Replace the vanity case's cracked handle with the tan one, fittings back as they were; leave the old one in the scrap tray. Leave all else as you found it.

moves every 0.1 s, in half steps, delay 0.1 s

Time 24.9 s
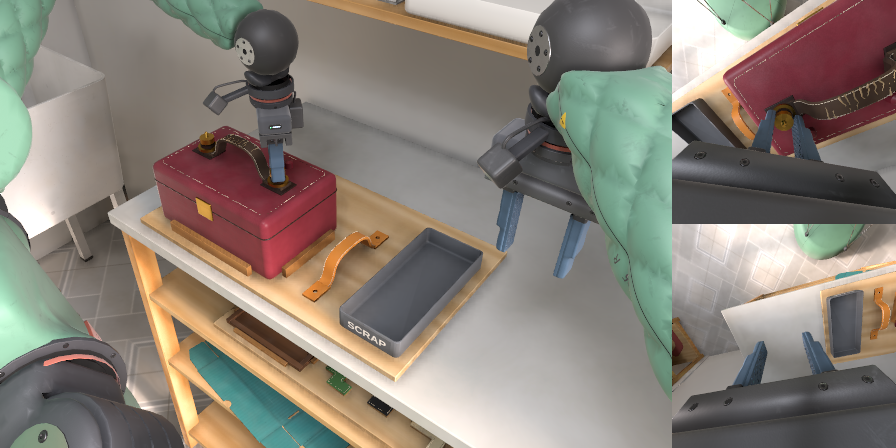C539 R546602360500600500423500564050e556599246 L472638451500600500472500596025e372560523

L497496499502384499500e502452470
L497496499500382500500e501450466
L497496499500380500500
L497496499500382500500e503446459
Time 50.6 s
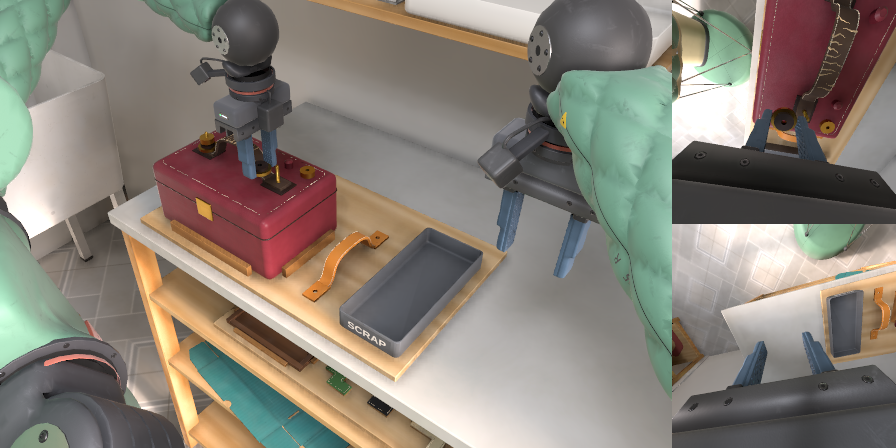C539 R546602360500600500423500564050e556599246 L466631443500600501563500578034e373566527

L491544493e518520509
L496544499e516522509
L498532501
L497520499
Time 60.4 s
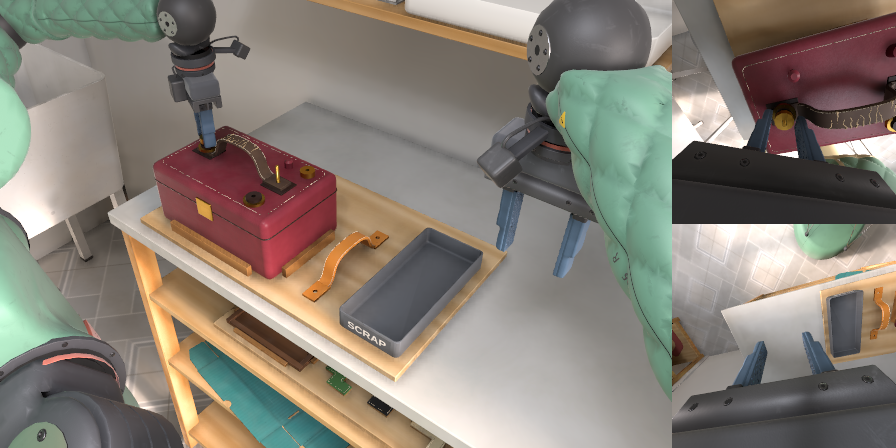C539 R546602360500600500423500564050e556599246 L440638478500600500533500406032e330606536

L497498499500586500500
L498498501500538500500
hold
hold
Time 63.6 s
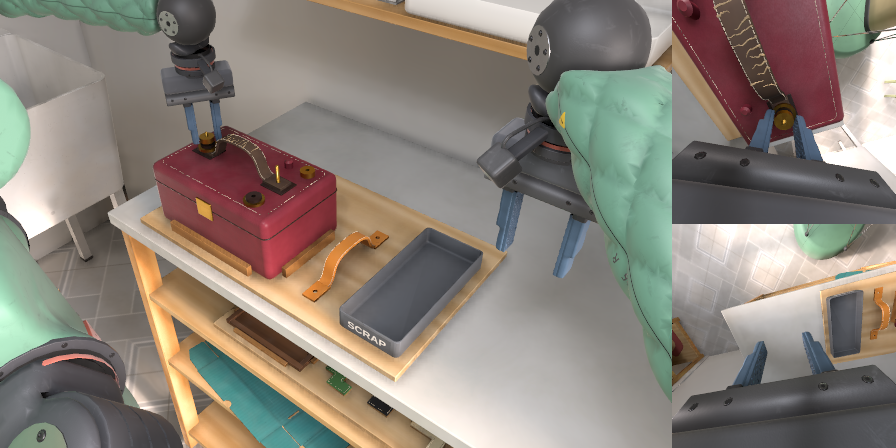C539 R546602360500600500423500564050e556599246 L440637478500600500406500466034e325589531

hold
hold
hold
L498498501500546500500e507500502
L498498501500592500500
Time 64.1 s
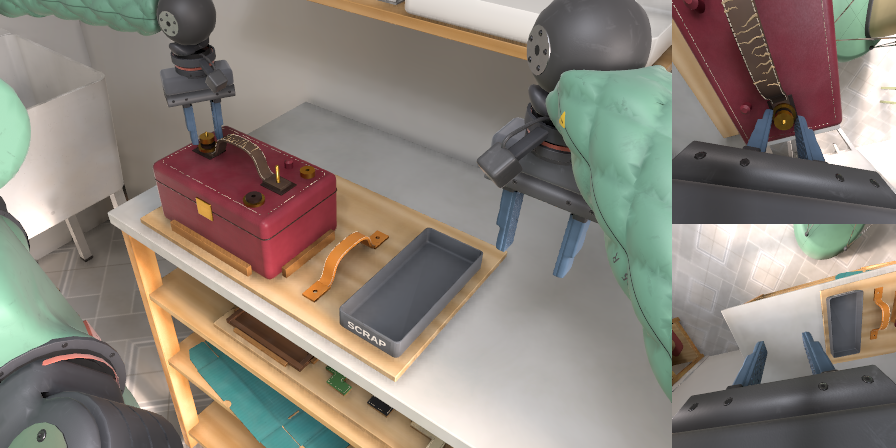C539 R546602360500600500423500564050e556599246 L440637478500600500406500467031e325589531

L497498499500612500500
L497498499500614500500e510520509
L498498501500612500500
L497498499500612500500e508510506
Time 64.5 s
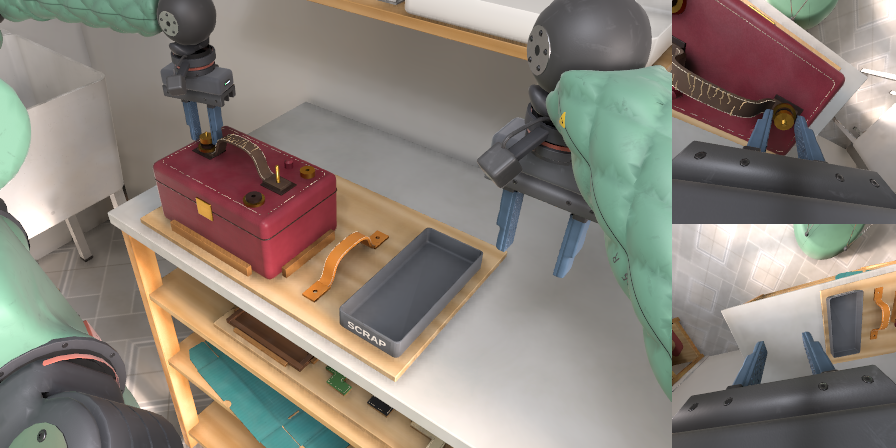C539 R546602361500600500423500564050e556599246 L440637478500600500411500546031e326592532

L497498499500612500500
L497498499500612500500
L498498501500614500500e509516507
L498498501500612500500
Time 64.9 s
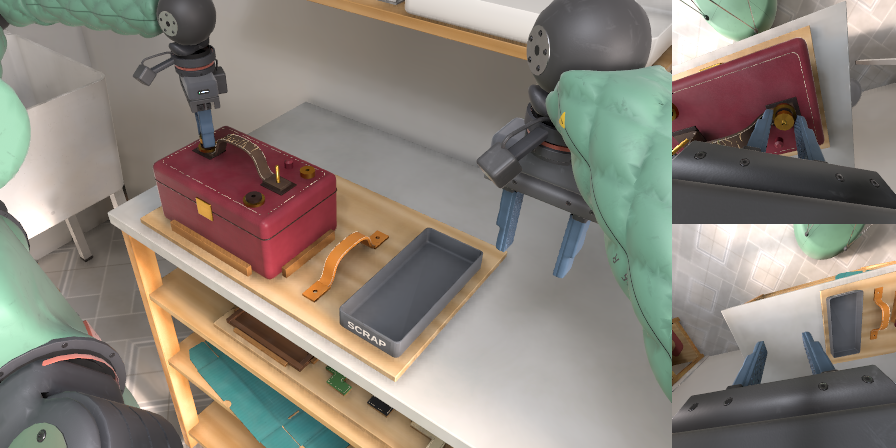C539 R546602360500600500423500564050e556599246 L439637477500600500474500597031e327595533

L497498499500610500500
L497500499500614500500e508514506
L497498499500614500500
L497496499500612500500
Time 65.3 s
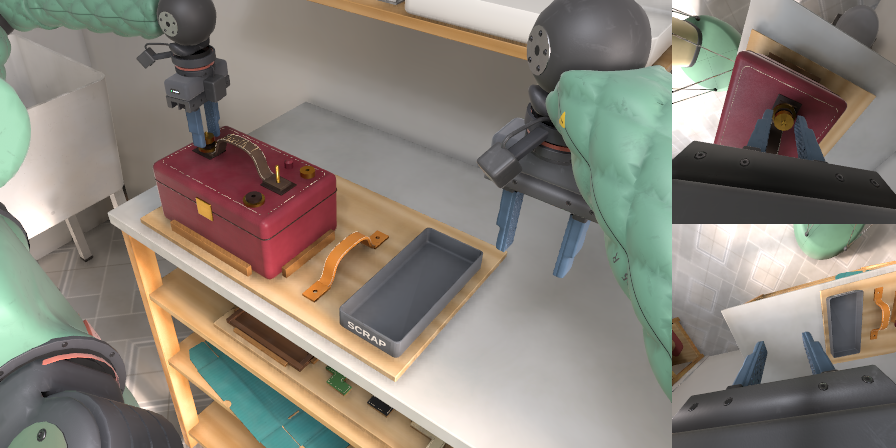C539 R546602361500600500423500564050e556599246 L439637478500600500554500584031e328598534

L497498499500612500500e508514506
L498498501500614500500
L498498501500612500500e508514506
L497498499500614500500
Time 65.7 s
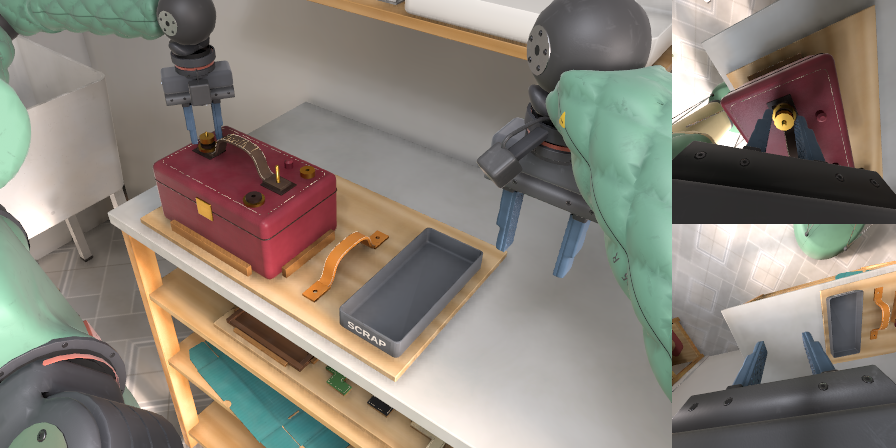C539 R546602360500600500423500564050e556599246 L439637478500600500599500516031e329601534

L497498499500610500500e508514506
L497498499500612500500
L497498499500614500500e508516506
L497498499500614500500
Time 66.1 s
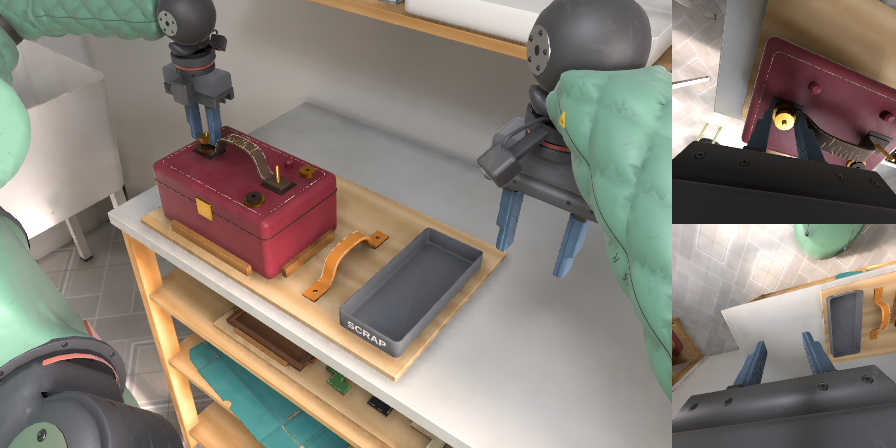C539 R546602360500600500423500564050e556599246 L439637478500600500579500439031e330603535

L498498501500614500500e508516506
L498498501500612500500
L497498499500610500468e508510504
L497498499500574500500
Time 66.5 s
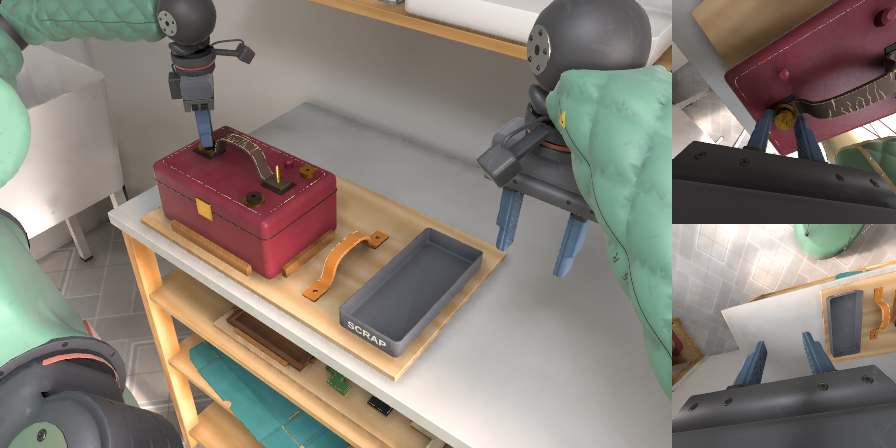C539 R546602360500600500423500564050e556599246 L439637478500600500509500400031e331607536

hold
L498498501499506498500
L498498501499498498500
L498498501500462500500
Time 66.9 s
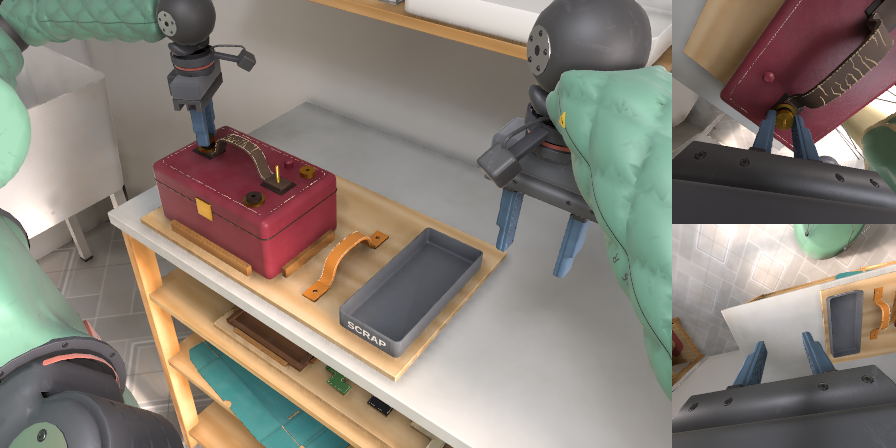C539 R546602360500600500423500564050e556599246 L439637478500600500484500401023e331607536

L498498501500418500500
L498498501500392500500e501486497
L498498501500388500500
L498498501500388500500
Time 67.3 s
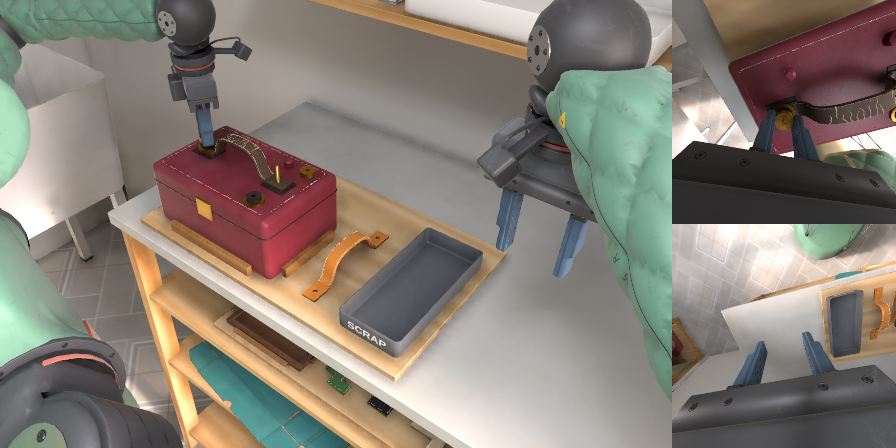C539 R546602360500600500423500564050e556599246 L439637477500600500542500409023e330606536

L498498501500384500500e501486497
L498498501500388500500
L498498501500386500500
L498498501500386500500e499486498
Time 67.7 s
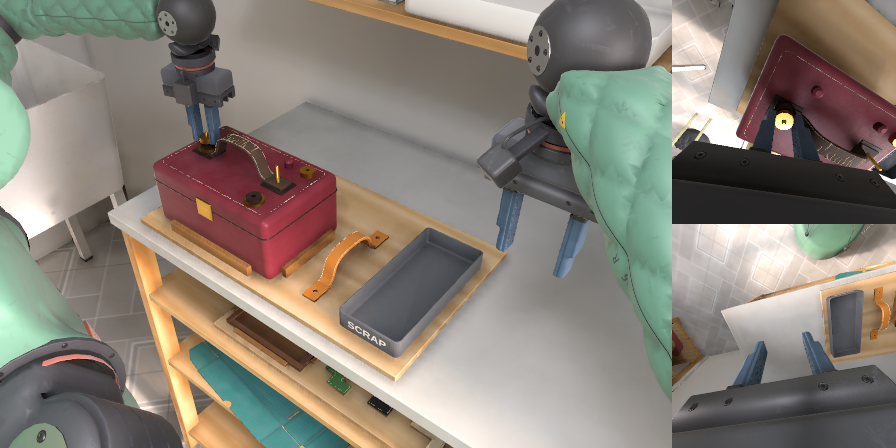C539 R546602360500600500423500564050e556599246 L440637477500600500596500471023e330603535

L498498501500388500500
L498498501500386500500e497482497
L498498501500386500500
L496498501500388500500
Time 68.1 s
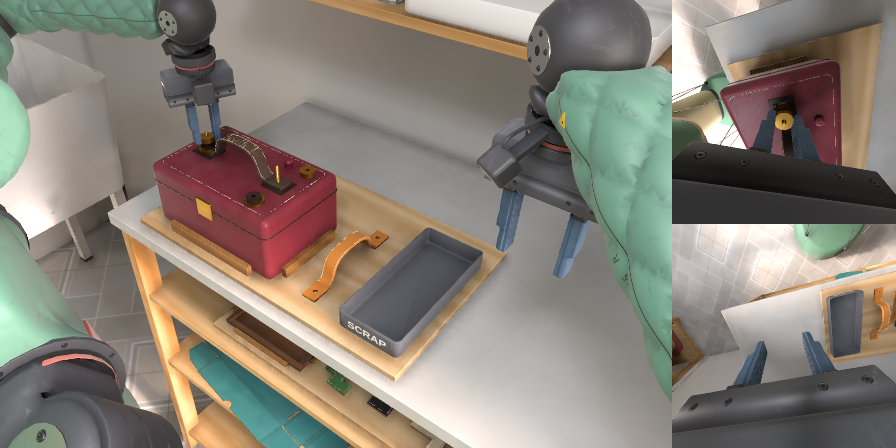C539 R546602360500600500423500564050e556599246 L440637477500600500586500551023e328600534

L496498501500386500500e501490497
L496498501500386500500
L496498499500386500500e499484496
L496498499500386500500
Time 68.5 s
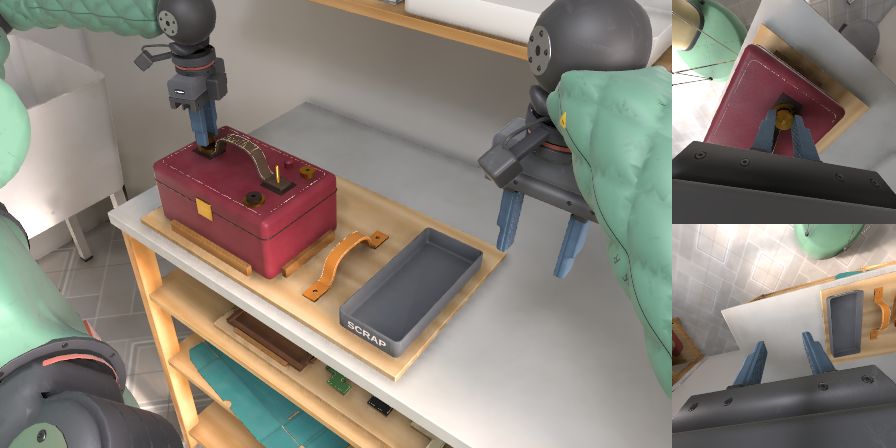C539 R546602360500600500423500564050e556599246 L440637478500600500521500598023e328597533

L496498499500388500500
L496498499500388500500e502482495
L497498499500386500500
L497498499500388500500
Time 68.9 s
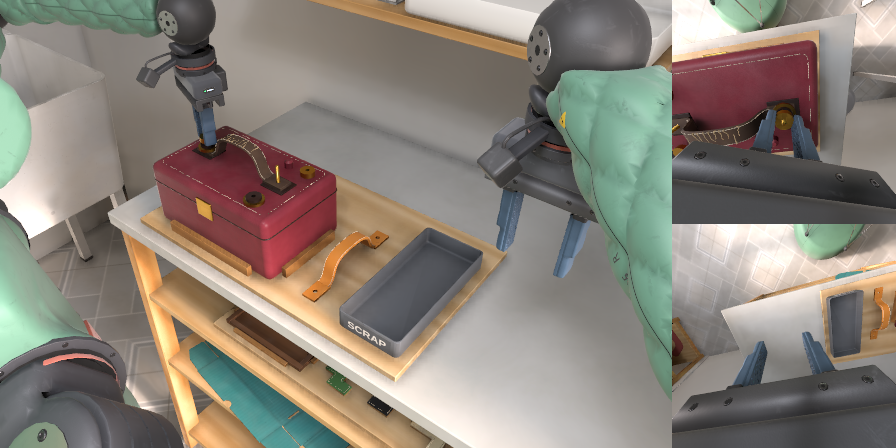C539 R546602360500600500423500564050e556599246 L440637478500600500441500581023e327594532

L497498499500388500500e503486497
L497498499500386500500
L497498499500386500500e502480495
L497498499500390500510
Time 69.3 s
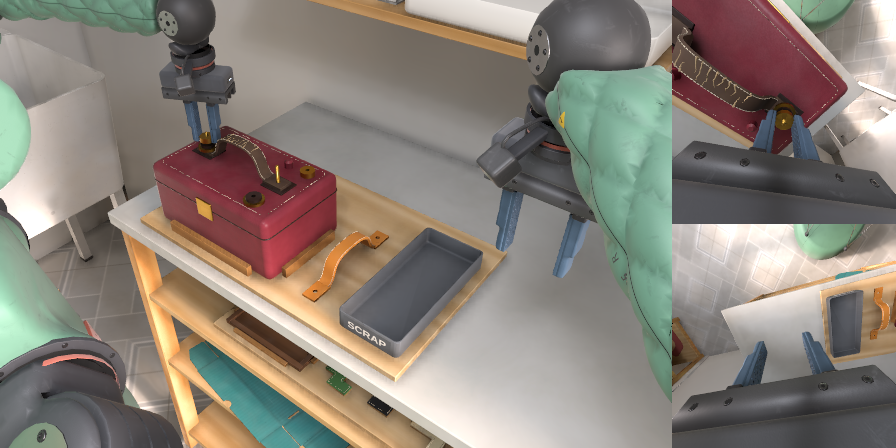C539 R546602361500600500423500564050e556599246 L440637478500600500401500511023e326591531

L497498499500418500509
L497498499500460500500
hold
hold
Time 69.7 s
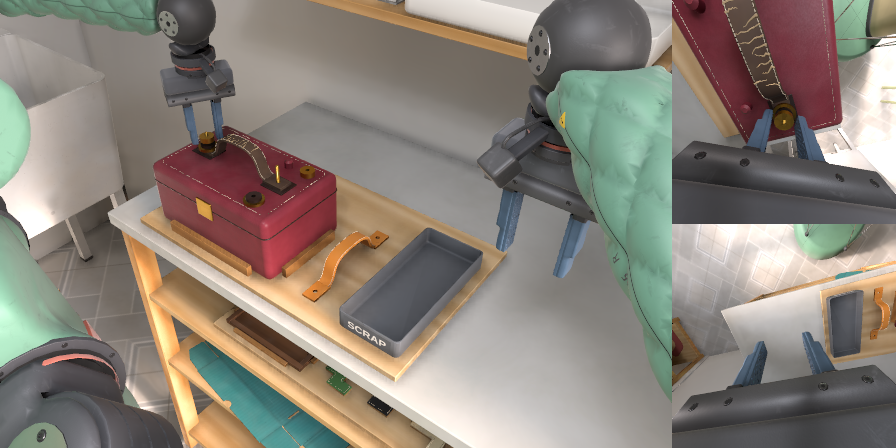C539 R546602360500600500423500564050e556599246 L440637478500600500407500464032e325589530

L497498499500530500500
L497498499500574500500e508510506
L498498501500602500500
L498498501500612500500e506512506
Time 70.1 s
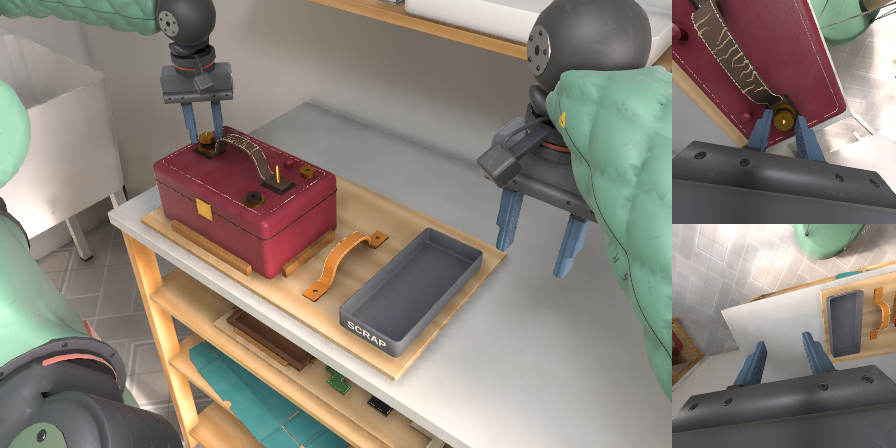C539 R546602360500600500423500564050e556599246 L440637478500600500400500498032e326590531

L497498499500614500500
L497496499500614500500
L497498499500612500500e509516507
L498498501500612500500
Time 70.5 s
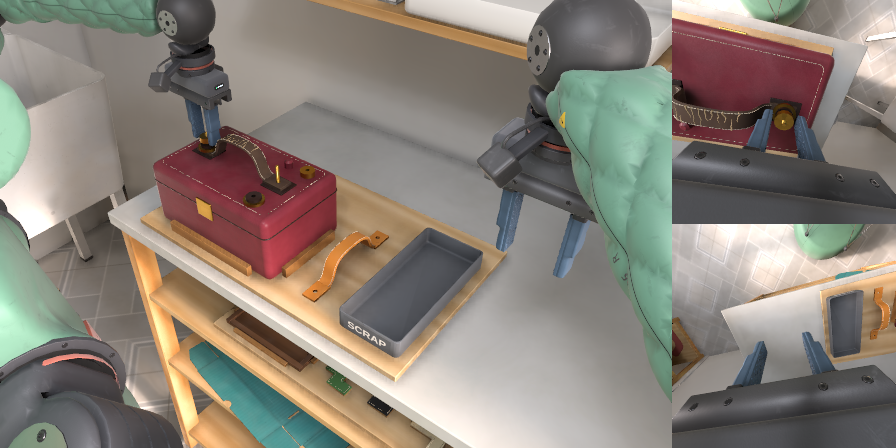C539 R546602360500600500423500564050e556599246 L440637478500600500431500572032e326593532

L497498499500614500500
L497500499500610500500e510514505
L498498501500612500500
L498496501500614500500e510512505
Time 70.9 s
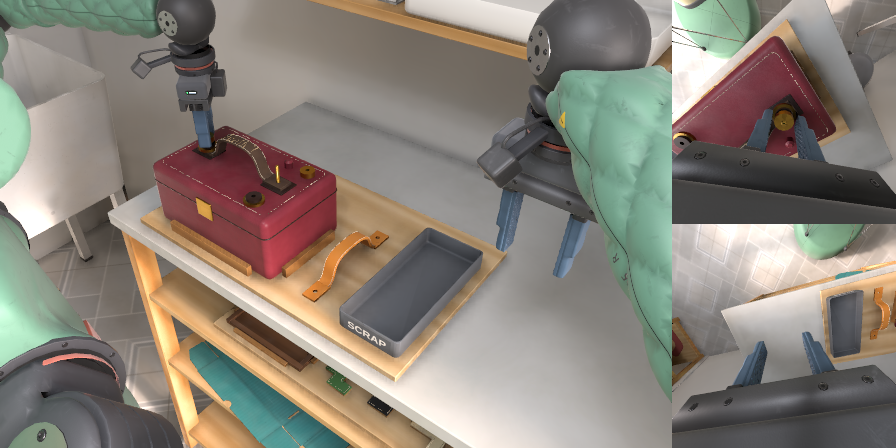C539 R546602361500600500423500564050e556599246 L440637478500600500507500600032e327596533

L497498499500612500500
L497498499502610499500e510512505
L497498499502612499500
L497498499500614500500
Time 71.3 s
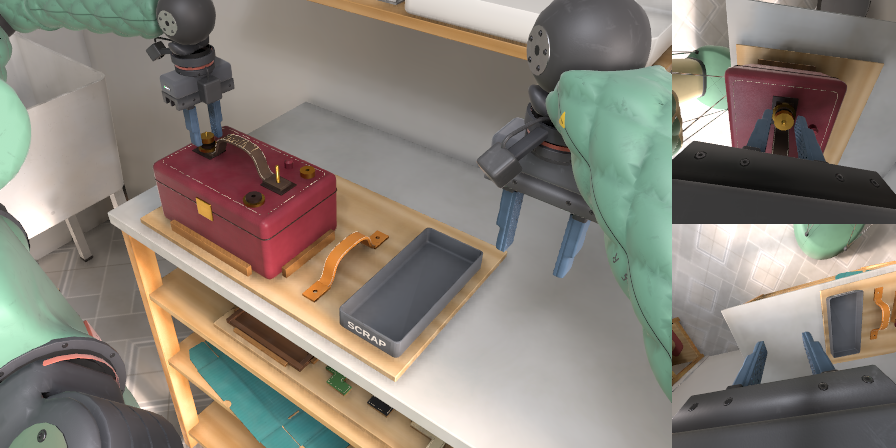C539 R546602360500600500423500564050e556599246 L440637478500600500578500562032e328599534

L497498499500612500500e510514505
L498498501500612500500
L497498499500612500500e510512505
L497500499500610500500
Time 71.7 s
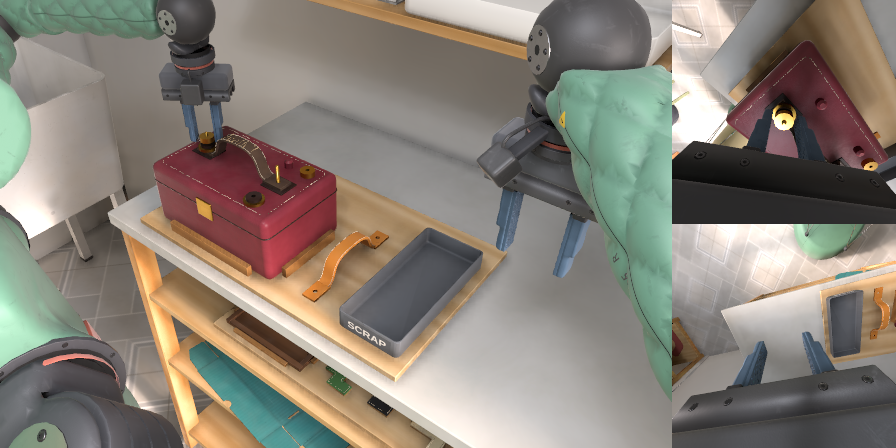C539 R546602360500600500423500564050e556599246 L440637478500600500599500484032e329602535

L497498499500612500500e512514504
L498498501500614500500
L498496501500610500500e508510504
L497498499500610500500
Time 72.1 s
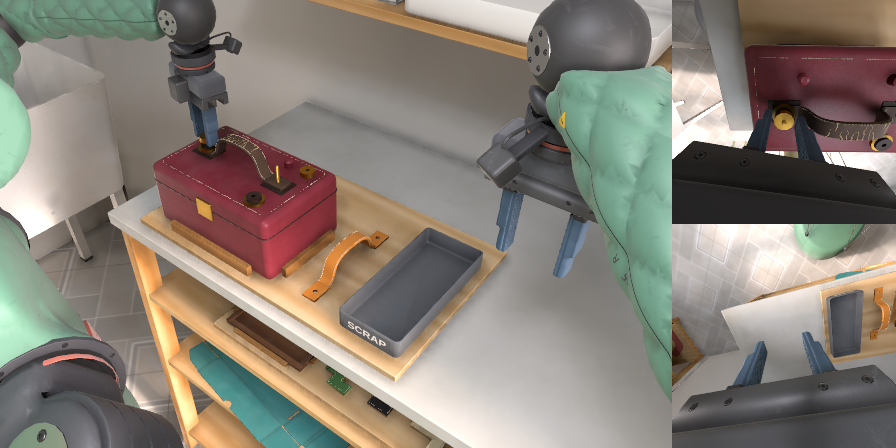C539 R546602360500600500423500564050e556599246 L440637478500600500554500416032e330605535

L497498499500612500500
L497498499500590500468
L498498501500548500500e505504502
hold
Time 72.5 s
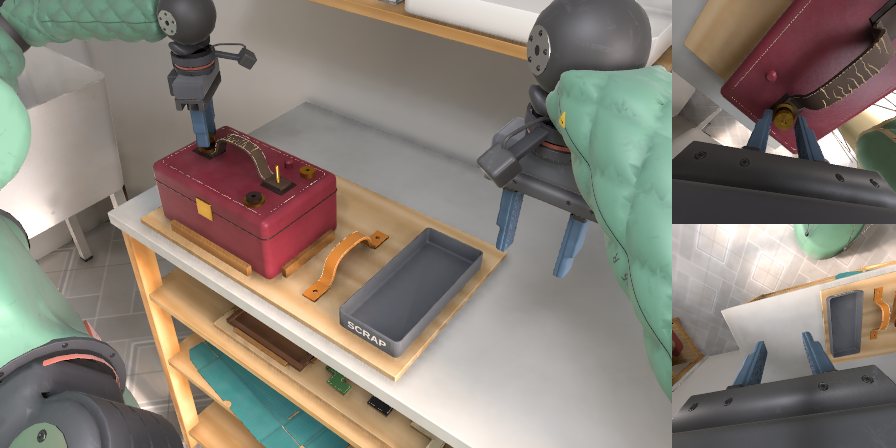C539 R546602360500600500423500564050e556599246 L440637478500600500487500401026e331608536

hold
hold
hold
L497498499499454498500
L497498499499408498500
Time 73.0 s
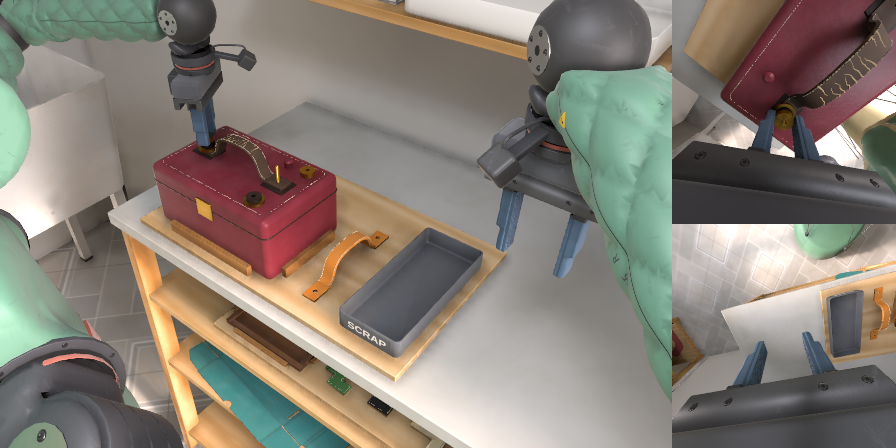C539 R546602360500600500423500564050e556599246 L440637478500600500485500401025e331607536

L497498499500388500500e499486498
L498498501500388500500
L498498501500388500500
L498498501500386500500e501486497
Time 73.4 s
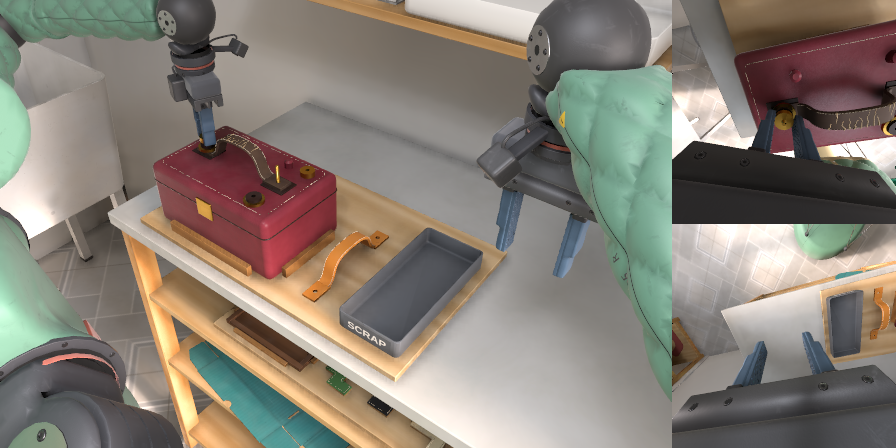C539 R546602360500600500423500564050e556599246 L440637478500600500555500416025e330605535

L498498501500386500500
L498498501500390500500
L498498501500388500500e501486497
L498498501500386500500
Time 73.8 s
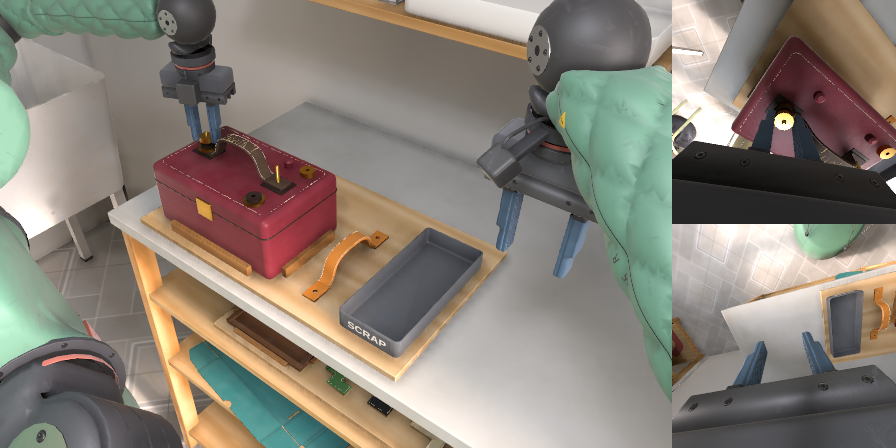C539 R546602360500600500423500564050e556599246 L440637478500600500599500485025e329602535

L498498501500386500500
L498498501500386500500e501486497
L497498499500388500500
L497498499500388500500
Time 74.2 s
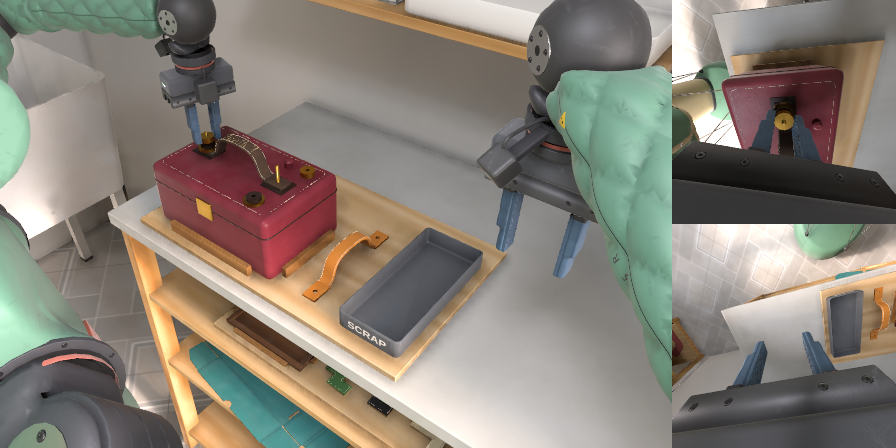C539 R546602360500600500423500564050e556599246 L440637478500600500578500563025e328599534

L497498499500388500500e501488497
L497498499500388500500
L497498499500386500500e499484496
L497498499500390500500
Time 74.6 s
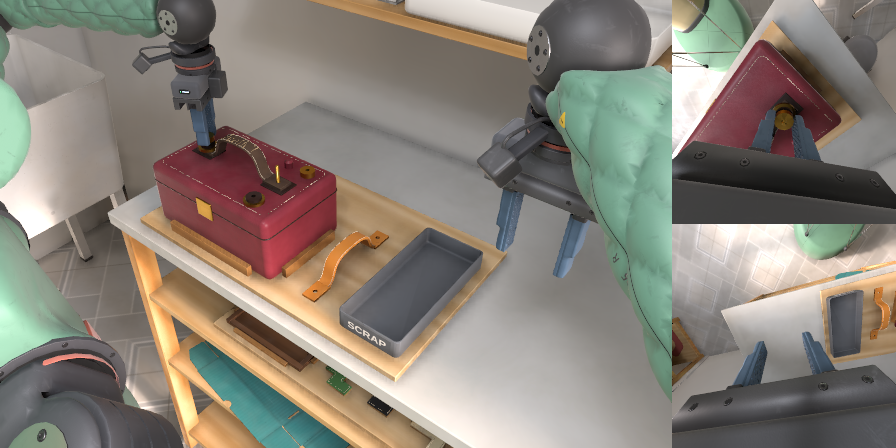C539 R546602360500600500423500564050e556599246 L440637478500600500505500600025e328596533

L497498499500388500500e501484497
L497498499500388500500
L497498499500388500500e501482496
L497498499500386500500
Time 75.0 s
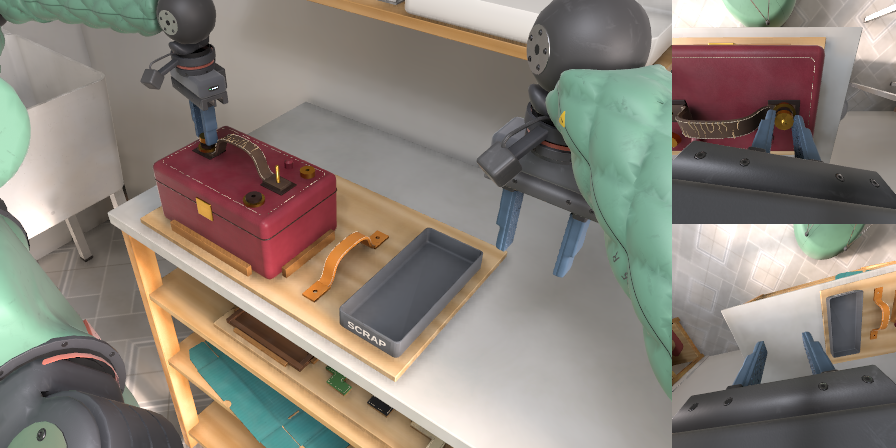C539 R546602360500600500423500564050e556599246 L440637478500600500431500572025e327593532

L497498499500386500500
L497498499500386500500e501486497
L497498499500392500510
L497498499500424500507
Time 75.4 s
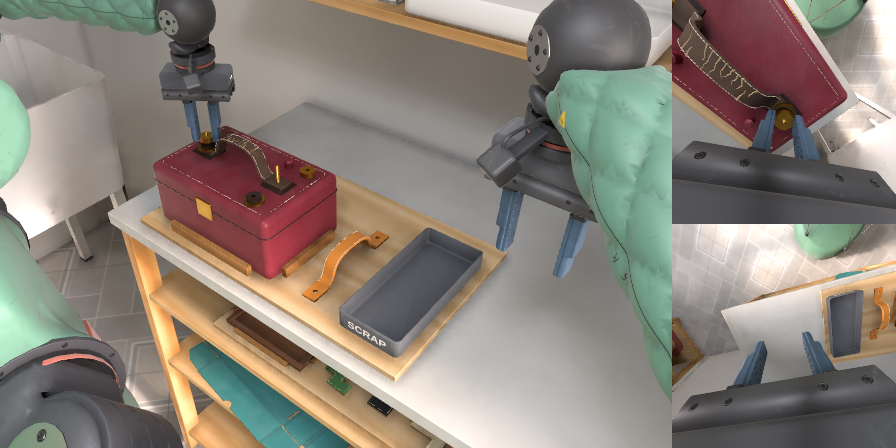C539 R546602361500600500423500564050e556599246 L440637478500600500400500497025e326590531

L497498499500470500500
hold
L498498501500504500500
L498498501500538500500e505502502
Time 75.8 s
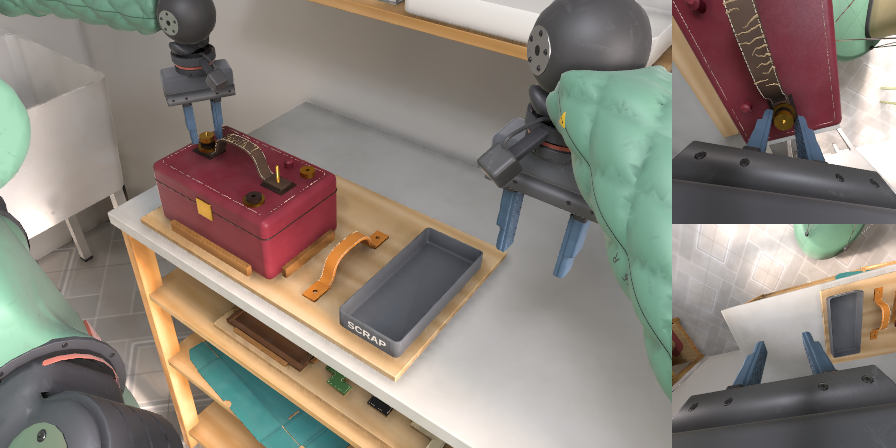C539 R546602360500600500423500564050e556599246 L440637477500600500407500463032e325589531

L497498499500582500500
L497498499500606500500
L498498501500612500500e509514507
L498498501500612500500
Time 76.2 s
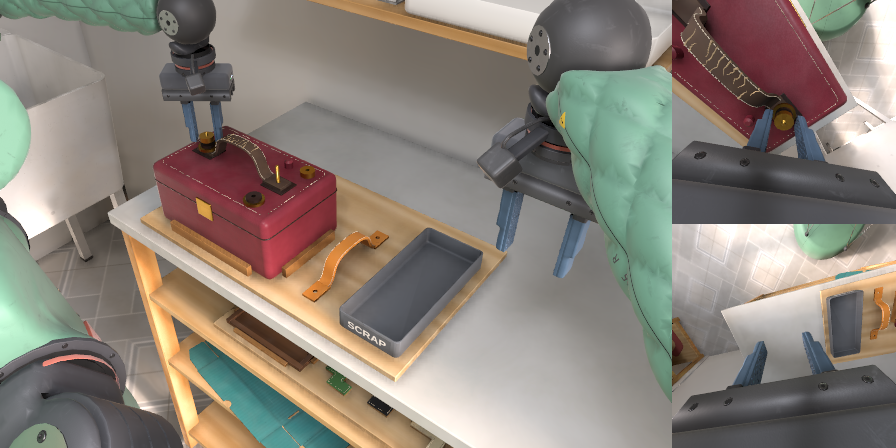C539 R546602360500600500423500564050e556599246 L440637477500600500401500512032e326591531

L497498499500610500500
L497498499500612500500e511516507
L497498499500614500500
L497498499500614500500e508512506
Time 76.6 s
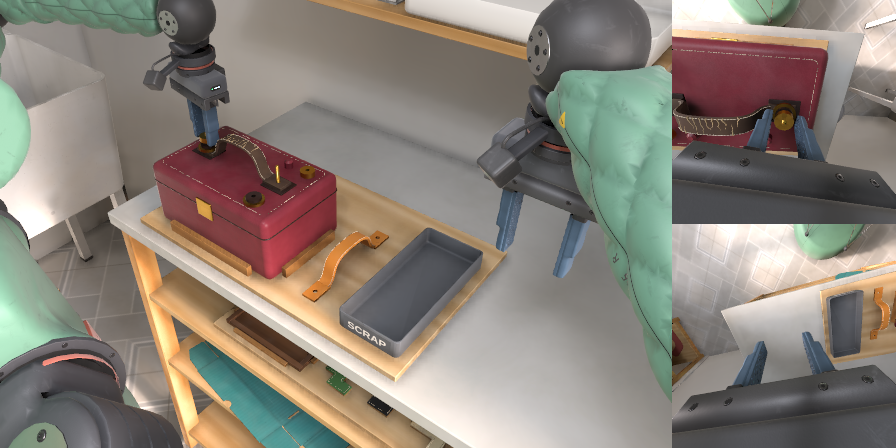C539 R546602360500600500423500564050e556599246 L440637478500600500442500581032e327594532

L498498501500612500500
L498498501500614500500e508514506
L497498499500614500500
L497498499500612500500e508512506
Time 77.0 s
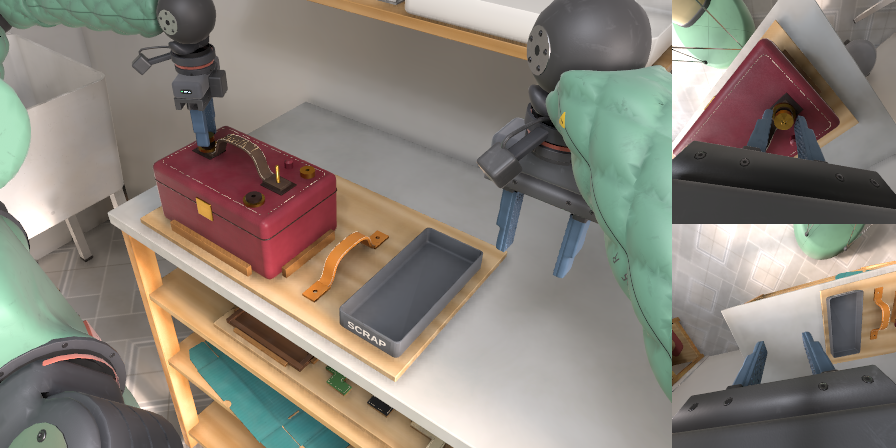C539 R546602360500600500423500564050e556599246 L440637478500600500522500598032e328597533

L497498499500612500500
L497498499500614500500
L498498501500612500500e508514506
L498498501500614500500
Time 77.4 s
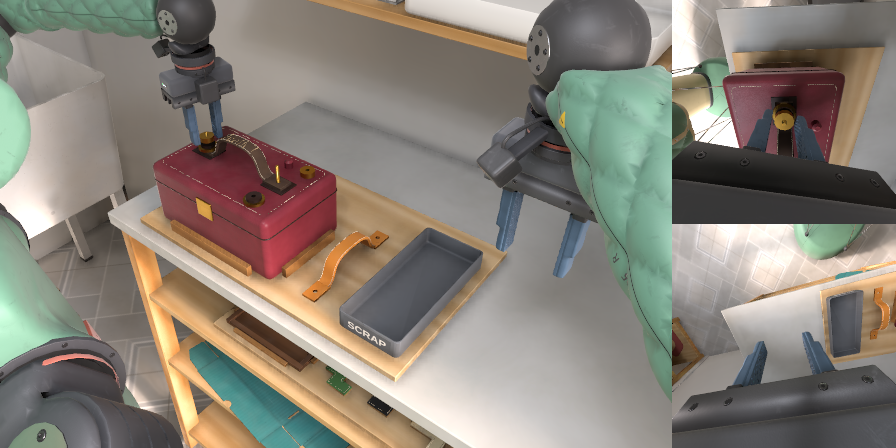C539 R546602360500600500423500564050e556599246 L439637477500600500586500550032e329600534

L497498499500610500500
L497498499500614500500e511518507
L497498499500614500500
L497498499500612500500e508514506
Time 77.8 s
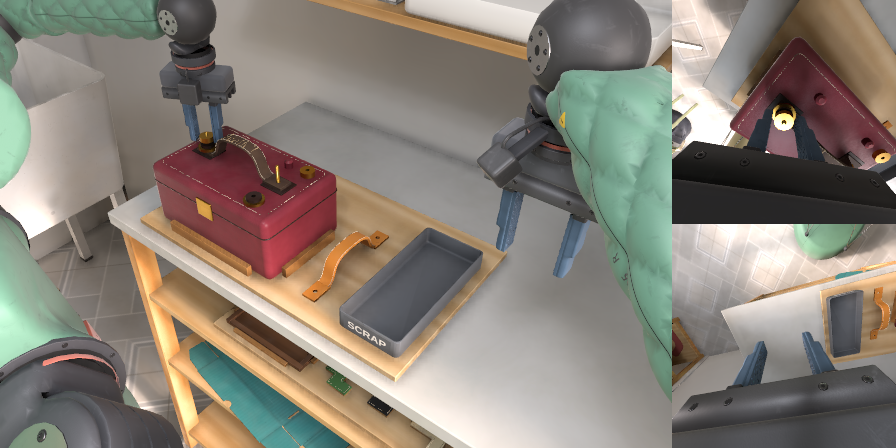C539 R546602360500600500423500564050e556599246 L440637478500600500595500470032e330603535

L497498499500614500500
L498498501500612500500e508510504
L498498501500614500500
L497498499500612500468
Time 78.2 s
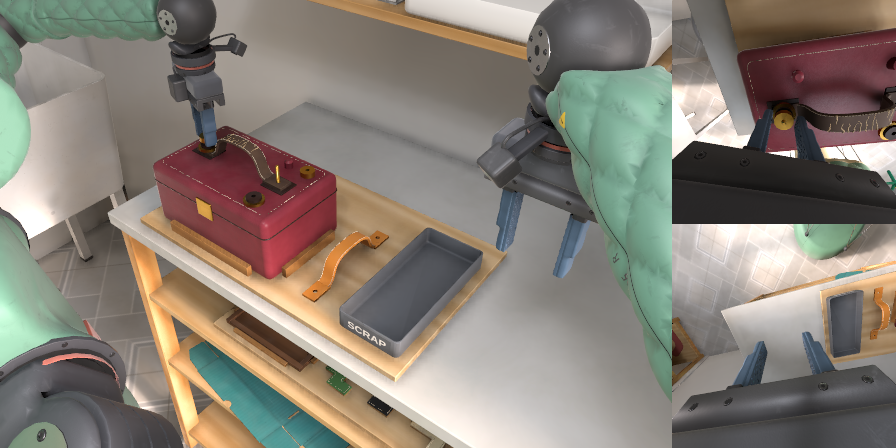C539 R546602360500600500423500564050e556599246 L440637478499600500542500409032e331605536

L497498499500586500500
L498498501499538498500e504506501
hold
hold
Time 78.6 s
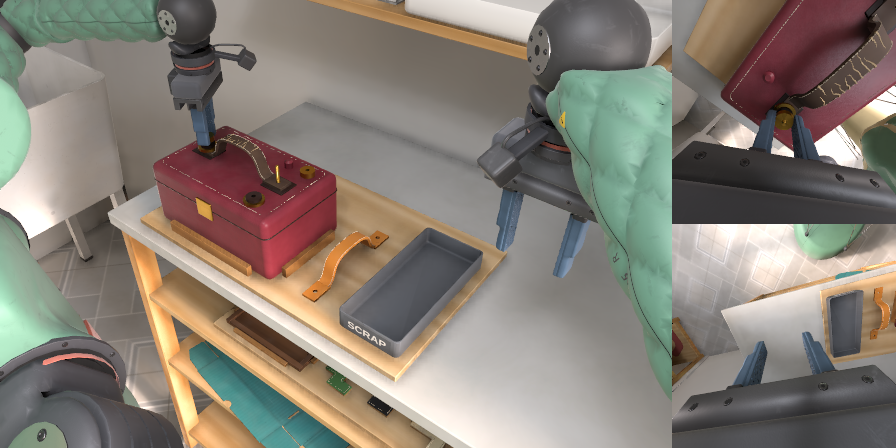C539 R546602361500600500423500564050e556599246 L440637478500600500485500401023e331608536

L498498501500470500500
L498498501500424500500e504492499
L498498501500396500500
L498498501500386500500e497482497
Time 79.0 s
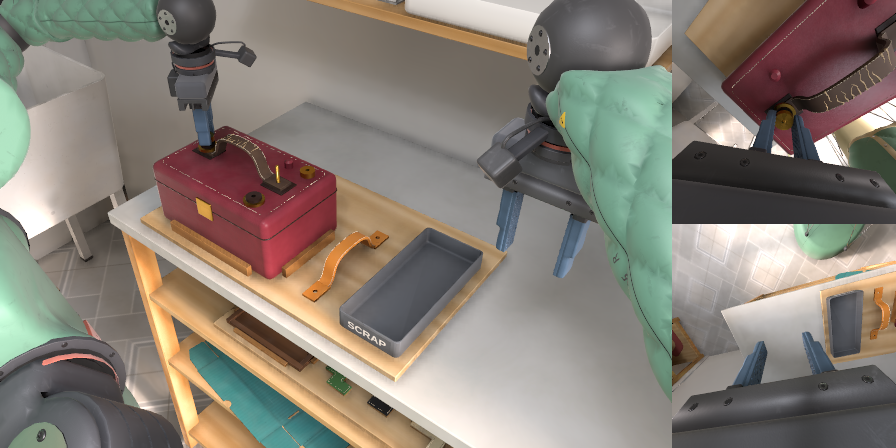C539 R546602360500600500423500564050e556599246 L440637478500600500510500400023e331607536

L498498501500384500500
L498498501500386500500
L498498501500384500500e501488497
L498498501502384499500
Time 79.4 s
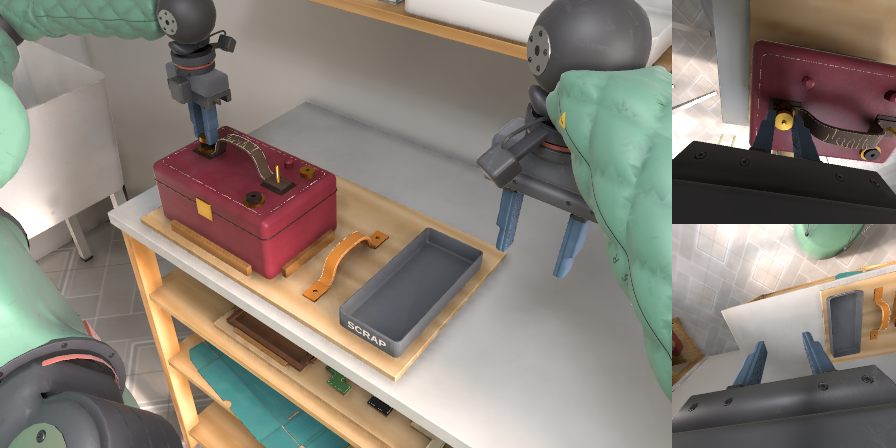C539 R546602360500600500423500564050e556599246 L440637478500600500580500440023e330604535

L498498501502386499500
L498498501500388500500e499486498
L498498501500386500500
L498498501500386500500e497482497
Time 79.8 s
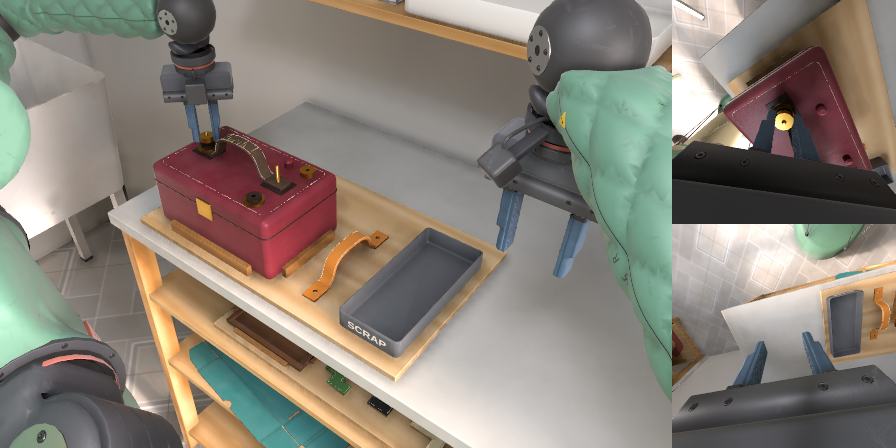C539 R546602360500600500423500564050e556599246 L440637478500600500598500521023e329601534

L498498501500384500500
L497498499502386499500
L498498501500388500500e501486497
L497498499500388500500
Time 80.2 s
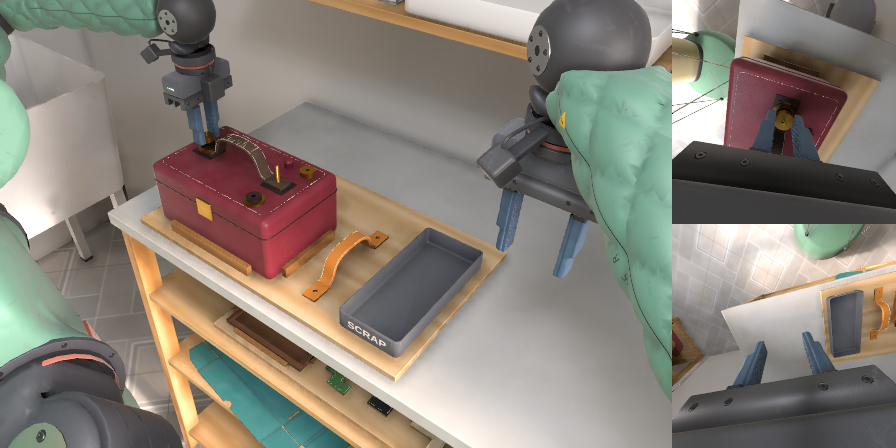C539 R546602360500600500423500564050e556599246 L440637478500600500549500587023e328598534

L497498499500384500500
L497498499500386500500e501488497
L497498499500386500500
L497498499500384500500e501482496
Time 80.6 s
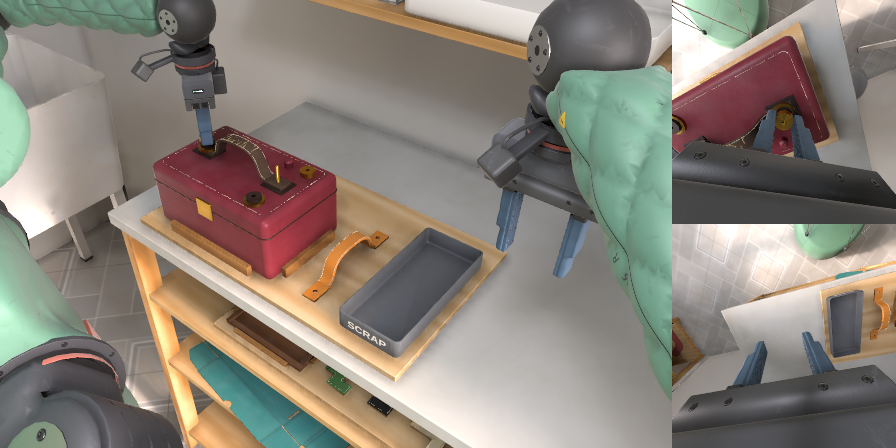C539 R546602361500600500423500564050e556599246 L440637478500600500469500595023e327595533

L497498499500384500500
L497498499500388500500
L497498499500384500500e501484496
L497496499500386500500
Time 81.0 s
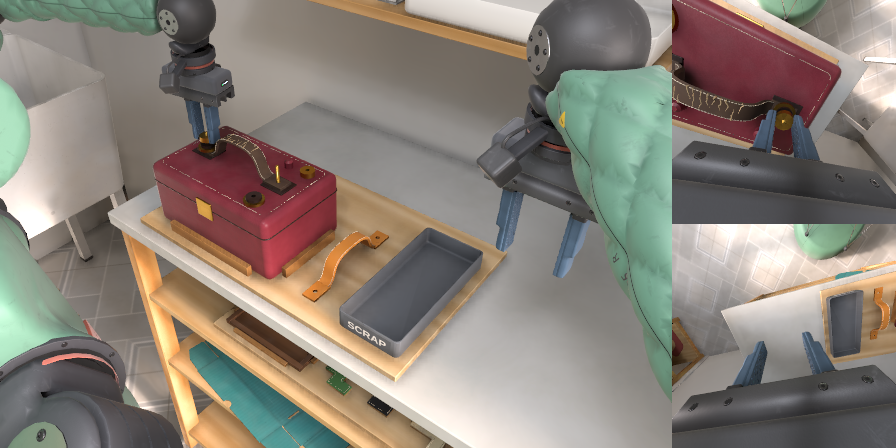C539 R546602360500600500423500564050e556599246 L440637478500600500408500539023e326592532

L497494499500384500500
L498494501500386500500e501482496
L498494501502384499500
L497492499502404499500
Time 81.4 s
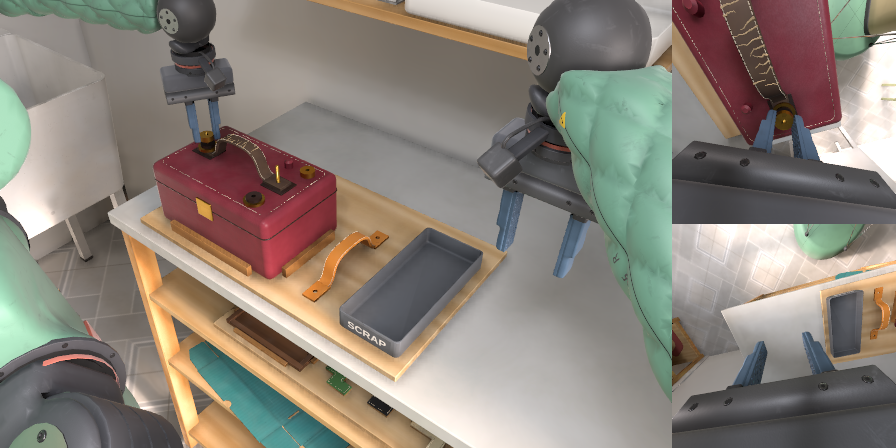C539 R546602361500600500423500564050e556599246 L440636478499600500410499457023e325588530

L497494499499448498500
hold
hold
hold
